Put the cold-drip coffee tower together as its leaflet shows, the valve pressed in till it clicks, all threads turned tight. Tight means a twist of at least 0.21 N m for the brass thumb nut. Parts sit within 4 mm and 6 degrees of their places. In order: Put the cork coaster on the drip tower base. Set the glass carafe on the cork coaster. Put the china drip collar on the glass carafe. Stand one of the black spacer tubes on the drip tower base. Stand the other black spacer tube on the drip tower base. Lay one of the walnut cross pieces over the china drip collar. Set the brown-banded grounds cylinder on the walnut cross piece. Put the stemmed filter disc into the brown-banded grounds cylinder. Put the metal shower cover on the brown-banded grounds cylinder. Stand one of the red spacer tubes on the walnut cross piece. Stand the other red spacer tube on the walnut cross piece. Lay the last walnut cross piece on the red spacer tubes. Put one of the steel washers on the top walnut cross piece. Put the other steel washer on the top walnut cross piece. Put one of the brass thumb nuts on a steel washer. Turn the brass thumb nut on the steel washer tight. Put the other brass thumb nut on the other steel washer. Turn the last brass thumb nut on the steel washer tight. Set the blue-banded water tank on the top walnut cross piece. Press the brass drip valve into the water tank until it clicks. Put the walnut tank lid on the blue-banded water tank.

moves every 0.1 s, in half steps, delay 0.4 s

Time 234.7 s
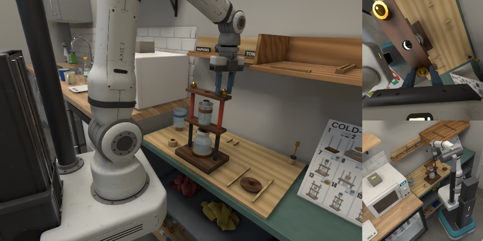C523 R539541423500600499589500547036e468454370

hold
R500498498500496500500
R500500498500500500486
R500500500
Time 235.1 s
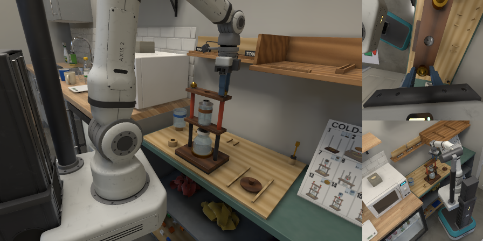C523 R539541424501600499535501594036e468454370

hold
hold
R500500500500508500500
R500500500500542500500
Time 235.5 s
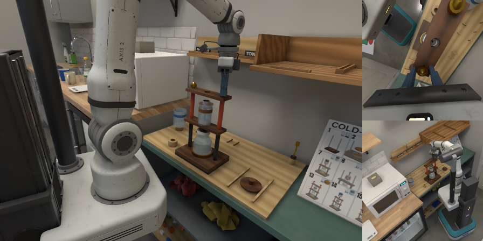C523 R539541423501600499530500595029e468454370

R500500500500582500500
R500500500500604500500
R500500500502610500500
R500500500502610500500
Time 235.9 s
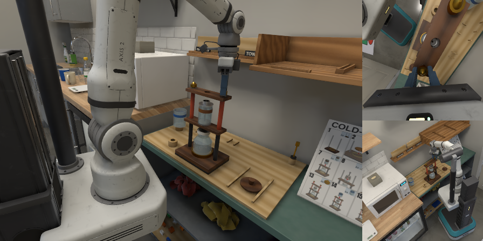C523 R539541423501600499531501595027e468454370

R500500500500610500500
R498500500500610500500
R498500500500610498500
R498500500500610498500
